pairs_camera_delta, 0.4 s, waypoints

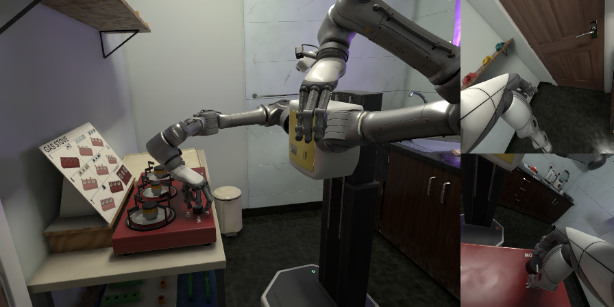R -110 176 949, 5 96 28, 92 7 -39, 43, tips 14 21 134, 26 80 136, 7 80 136, -11 43 71. L 176 -53 603, 4 96 29, 53 -26 81, 104, tips 9 10 133, 25 -112 135, 6 -113 135, -11 -113 131. Base. Camera 535, -4 -96 -28

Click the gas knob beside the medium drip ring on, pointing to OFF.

R: position x=+0 y=+0 z=+0 grip=-13 thumb thumb_x=+1 thumb_y=+6 thumb_z=+0 index index_x=+0 index_y=-8 index_z=-1 middle middle_x=+0 middle_y=-7 middle_z=-1 ring ring_x=+0 ring_y=+0 ring_z=+0 | L: position x=+0 y=+0 z=+0 rotation rx=-0.1 ry=+0.0 rz=+0.0 | base forward=+0 left=+0 turn_left=+0.0
